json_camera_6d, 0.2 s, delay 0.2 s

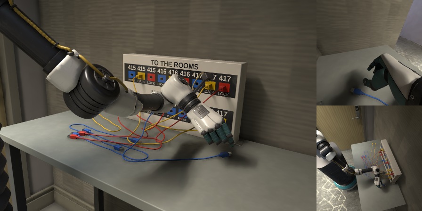R 203 107 768, 54 79 29, 29 16 -95, 16, tips 15 25 124, 15 68 125, 7 44 74, -10 41 66, -21 39 59. Base. Camera 1219, 3 -97 -26
{"arm": {"position": [0.203, 0.107, 0.768], "rotation": [0.790, -0.596, 0.142, 0.287, 0.156, -0.945], "gripper": 0.016, "thumb": [0.015, 0.025, 0.124], "index": [0.015, 0.068, 0.125], "middle": [0.007, 0.044, 0.074], "ring": [-0.010, 0.041, 0.066], "little": [-0.021, 0.039, 0.059]}, "base": [0.000, 0.000, 0.000]}

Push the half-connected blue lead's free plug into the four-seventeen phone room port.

{"arm": {"position": [0.207, 0.120, 0.813], "rotation": [0.788, -0.608, 0.094, 0.296, 0.242, -0.924], "gripper": 0.016, "thumb": [0.015, 0.025, 0.124], "index": [0.015, 0.068, 0.125], "middle": [0.007, 0.044, 0.074], "ring": [-0.010, 0.041, 0.066], "little": [-0.021, 0.039, 0.059]}, "base": [0.000, 0.000, 0.000]}
